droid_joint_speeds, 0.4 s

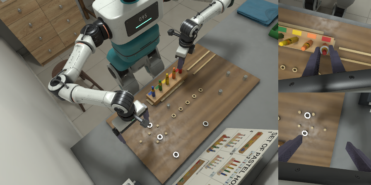R joints 92 58 -79 89 -89 102 -152, 494 -358 175, 0 0 -100, 6 -100 0, 128. L joints 91 30 -86 116 98 -92 -69, 348 72 130, -9 -4 -100, -41 91 0, 26. Torso joints 337. Base. Camera 809 -448 970, -48 24 -84, 62 77 -14

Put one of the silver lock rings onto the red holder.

[-0.01, 0.00, 0.00, 0.00, 0.00, -0.01, 0.00, 0.00, -0.02, -0.16, 0.01, -0.09, -0.04, -0.18, -1.76, 0.86, 0.004, 0.000, 0.000, 0.000]
